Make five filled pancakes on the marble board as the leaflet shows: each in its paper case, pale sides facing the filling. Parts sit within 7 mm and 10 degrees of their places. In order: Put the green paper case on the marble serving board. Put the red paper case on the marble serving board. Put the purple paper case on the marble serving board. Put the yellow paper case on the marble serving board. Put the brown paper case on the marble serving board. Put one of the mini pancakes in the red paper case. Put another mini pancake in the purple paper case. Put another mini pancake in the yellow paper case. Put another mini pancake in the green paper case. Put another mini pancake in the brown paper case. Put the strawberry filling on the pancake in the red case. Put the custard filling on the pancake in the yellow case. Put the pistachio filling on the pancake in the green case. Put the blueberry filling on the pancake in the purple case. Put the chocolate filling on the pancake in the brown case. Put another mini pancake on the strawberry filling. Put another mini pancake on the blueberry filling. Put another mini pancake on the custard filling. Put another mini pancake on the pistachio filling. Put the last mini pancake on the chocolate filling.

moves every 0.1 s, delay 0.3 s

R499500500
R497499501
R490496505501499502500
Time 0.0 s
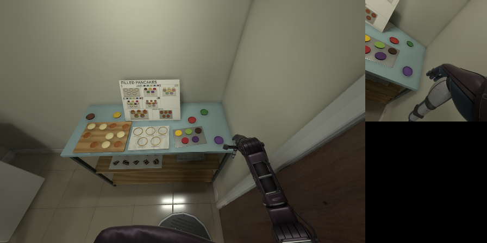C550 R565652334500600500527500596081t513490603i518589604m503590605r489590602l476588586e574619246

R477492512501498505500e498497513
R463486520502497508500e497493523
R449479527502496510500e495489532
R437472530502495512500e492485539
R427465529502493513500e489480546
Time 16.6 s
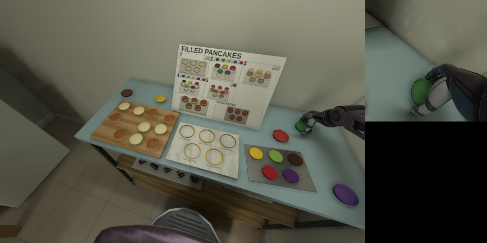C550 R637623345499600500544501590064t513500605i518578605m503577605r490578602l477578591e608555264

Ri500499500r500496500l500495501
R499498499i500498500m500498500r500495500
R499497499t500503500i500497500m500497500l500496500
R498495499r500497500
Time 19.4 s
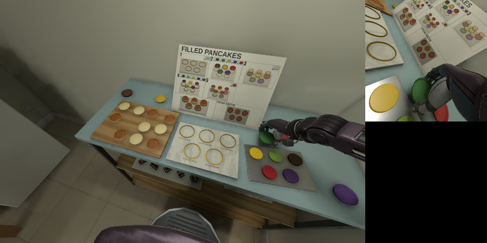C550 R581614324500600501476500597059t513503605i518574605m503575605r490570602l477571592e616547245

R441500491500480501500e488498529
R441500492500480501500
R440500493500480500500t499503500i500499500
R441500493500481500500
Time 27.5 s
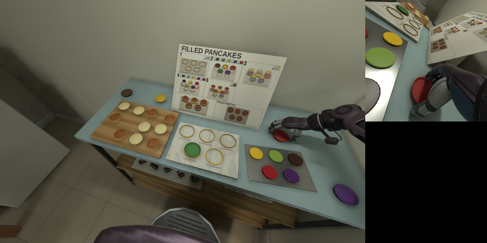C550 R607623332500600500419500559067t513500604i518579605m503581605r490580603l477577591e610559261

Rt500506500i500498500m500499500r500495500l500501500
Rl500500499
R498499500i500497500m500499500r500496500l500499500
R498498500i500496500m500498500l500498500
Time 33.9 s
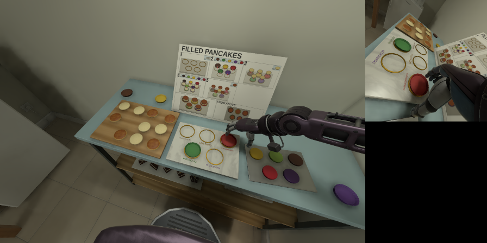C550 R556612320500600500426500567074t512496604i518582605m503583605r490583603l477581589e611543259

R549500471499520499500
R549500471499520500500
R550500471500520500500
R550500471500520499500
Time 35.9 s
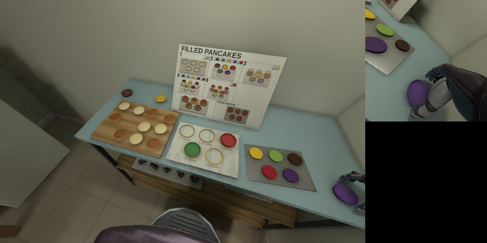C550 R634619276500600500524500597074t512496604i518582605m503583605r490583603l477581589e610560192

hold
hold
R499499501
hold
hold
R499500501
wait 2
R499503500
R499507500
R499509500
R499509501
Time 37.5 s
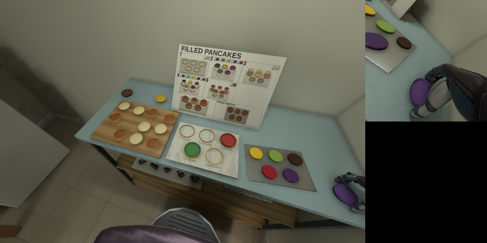C550 R634622277500600500524500597074t512496604i518582605m503583605r490583603l477581589e611559193

hold
Rt500506500i500494500m500495500r500496500l500495502
hold
Rt500506500i500494500m500495500
Rt500504500i500497500m500495500r500496500
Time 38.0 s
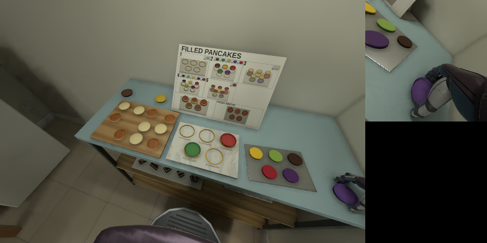C550 R634623277500600500524500597074t512496604i518582605m503583605r490583603l477581589e611559193

Rt500506500i500497500m500498500r500495500
Rt500506500i500496500m500498500
Rl499499500
R499498501m500498500r500494500l499495500
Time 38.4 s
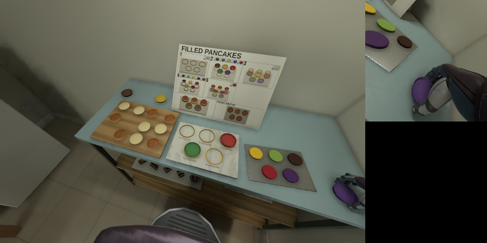C550 R634623277500600500524500597061t513503604i518576605m503577605r490579603l477575592e611559193

R499497501t500502500l500496500
R499494501l500499499
R499492500l500502498
R499491500t500502500r500501500
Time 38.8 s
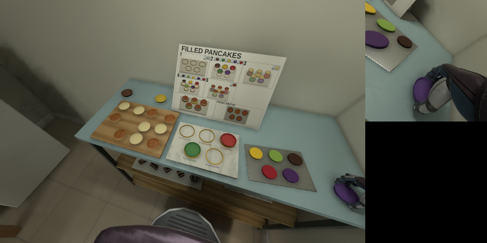C550 R634623277500600500524500597057t512506604i518574605m503576605r490573603l477572593e611559193

R499492500
R499495501
Ri500499500
R499499501t500502500
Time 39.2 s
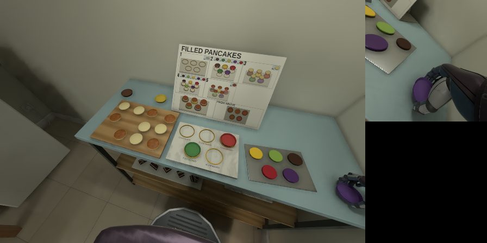C550 R634620277500600500524500597057t513505604i518574605m503575605r490570603l478569592e610559192

hold
hold
R496494504500499500500
R491490508500497500500
R481488516500494500500
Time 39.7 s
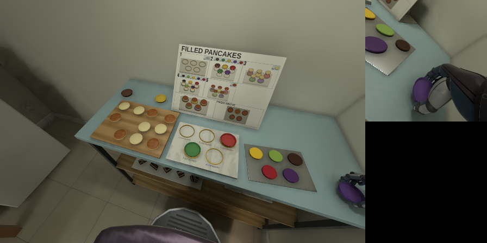C550 R634619277500600500524500597057t512505604i518574605m503575605r490571603l477571591e610559192

R472491523500490500500
R464494527500487500500
R457497528500485500500
R452499526500483500500
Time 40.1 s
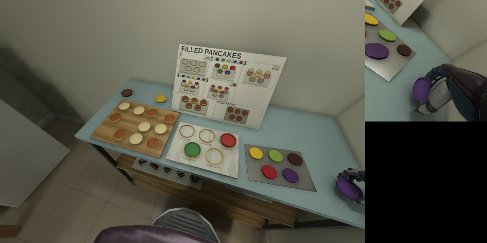C550 R630616280500600500519500598057t512505604i518574605m503575605r490571603l477571591e611558194

R450500522500483500500
R449500518500483500500
R447500515500483500500
R446500512500483500500
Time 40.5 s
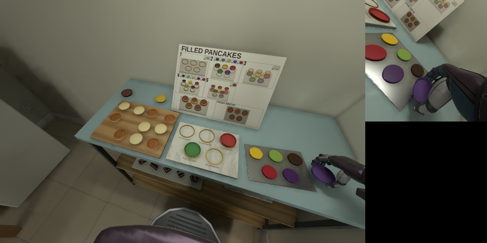C550 R614614290500600500499500600057t512505604i518574605m503575605r490571603l477571591e615556203

R446500510500483501500e506493529
R446499508500483501500
R446499507500483500500
R446500506500483500500
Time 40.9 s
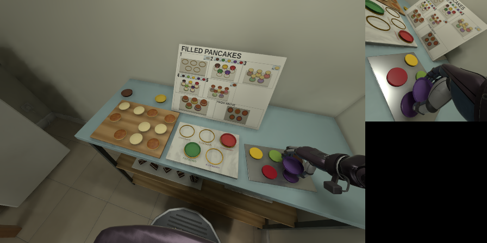C550 R593615297501600500474500597057t512505604i518574605m503575605r490571603l477571591e617554213

R446500507500483501500
R446500507500483501500
R446500507500483500500
R446500509500483500500
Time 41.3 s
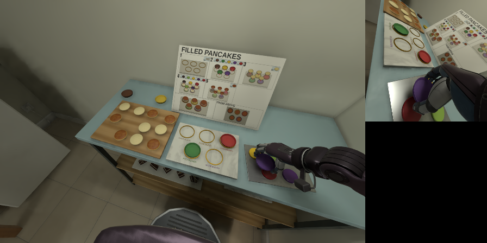C550 R571615300501600500452501588057t512505604i518574605m503575605r490571603l477571591e619553227

R448500511500484501500
R454501511500486501500
R462503509501488500500
R474505507501491500500
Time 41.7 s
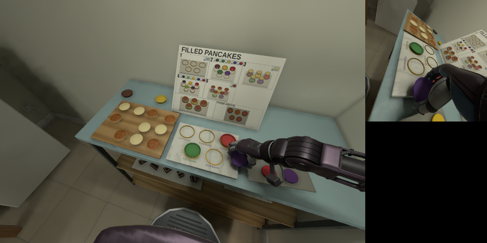C550 R549616303501600499432501573057t512505604i518574605m503575605r490571603l477571591e616553248

R484507505500495500500
R492508502500497501500
R497507501
R499505500
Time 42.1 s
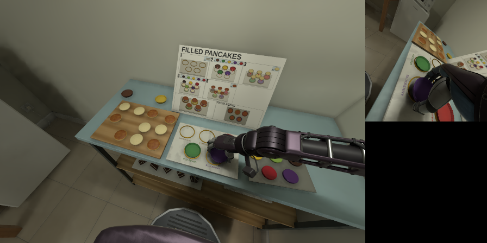C550 R533617306500600500420500560057t512505604i518574605m503575605r490571603l477571591e609554264

R499504499
hold
R499500500
hold
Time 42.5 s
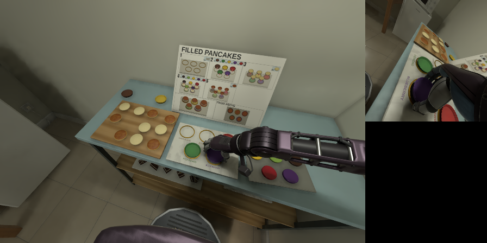C550 R531620307499600500419500558057t512505604i518574605m503575605r490571603l477571591e608556266

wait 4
R499500499
hold
hold
hold
R499500499
R499500498
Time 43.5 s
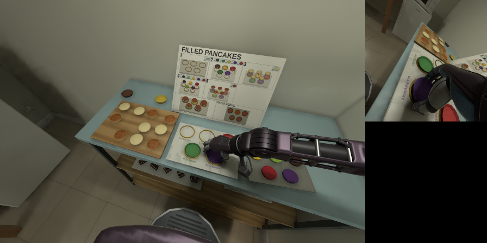C550 R531620307499600500419500558057t512505604i518574605m503575605r490571603l477571591e608557266

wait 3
Rt500501500i500499500m501500500
Rt500501500i500500501m500500501
R499499500t500498500i500502500m500502500r500502500l500502500
Rt500495500i500504500m500504500r500505500
Rt500489500i500509500m500509500r500511500l500511497
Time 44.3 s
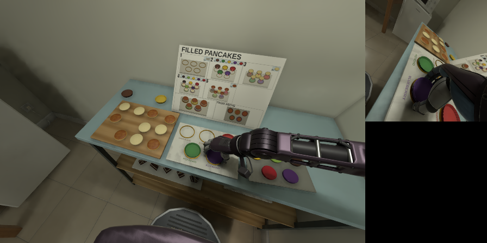C550 R531620307499600500419500558057t512505604i518574605m503575605r490571603l477571591e608557265

Rt500492500i500507500m500506500l500511497
Rt500496500l500508498
hold
R499499499
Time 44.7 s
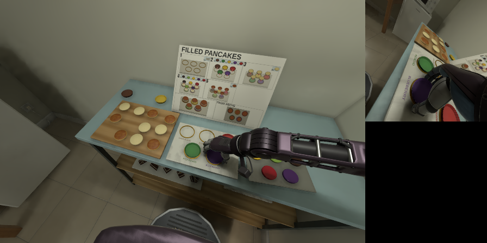C550 R531620307499600500419500558067t512500604i518579605m503580605r489577603l477575591e608557265

R499498499
R499495500l500501500
R499491500
R500485502
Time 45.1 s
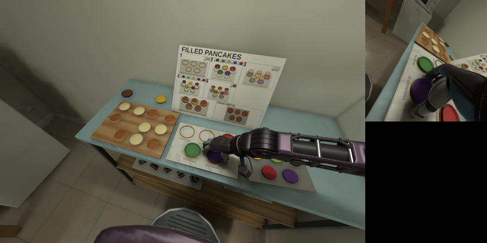C550 R531620307499600500419500558075t512496604i518583605m503583605r489583603l477583589e608557265

R501478505
R502475511
R504478518
R504483519
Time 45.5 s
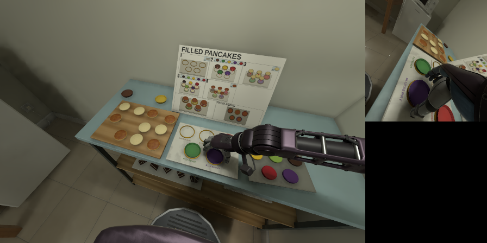C550 R532615307499600500419500558075t512496604i518583605m503583605r489583603l477582589e608554265

R503488516
R502493510
R501496506
hold
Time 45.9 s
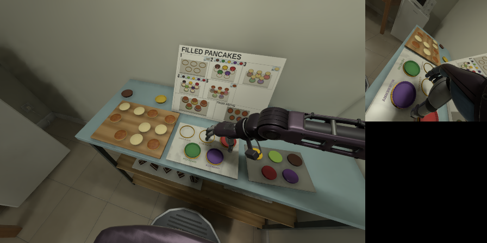C550 R534607314499600500419500558075t512496604i518583605m503583605r489583603l477582589e608548266

R499499501
hold
hold
hold
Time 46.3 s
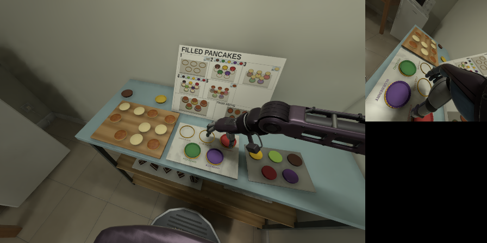C550 R534606316499600500419500558075t512496604i518583605m503583605r489583603l477582589e607547267

B500502500
B499507498
B498515495
B497524493
B496532491
B495538489
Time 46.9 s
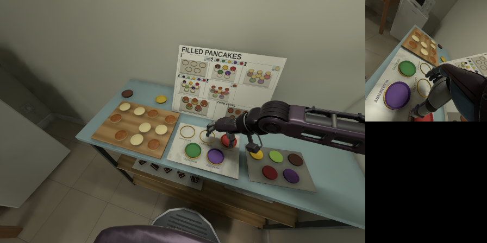C550 R534606316499600500419499558075t512496604i518583605m503583605r489583603l477582589e607547267

B495545487
B494551485
B493557483
B493561482
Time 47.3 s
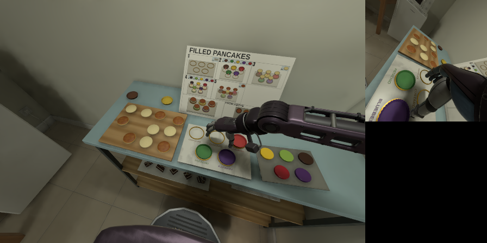C550 R534606316499600500419500558075t512496604i518583605m503583605r489583603l477582589e609547267

B493565481
B492569480
B492571479
B492571479
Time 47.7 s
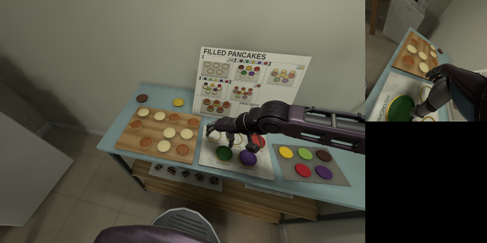C550 R534605317499600500419500558075t512496604i518583605m503583605r489583603l477582589e610547268

B492571479
B492570480
B492568480
B493565481
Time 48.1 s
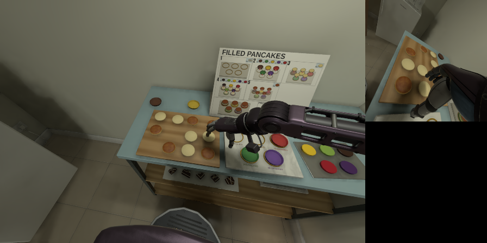C550 R534606316500600500419500558075t512496604i518583605m503583605r489583603l477582589e611547267

B493562482
B493558483
B494551485
B495546487
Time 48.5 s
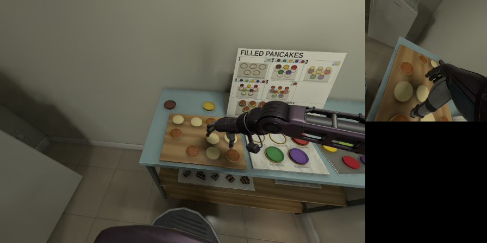C550 R534605316499600500419500558075t512496604i518583605m503583605r489583603l477582589e611547267

B495539489
B496532490
B497525492
B498517495
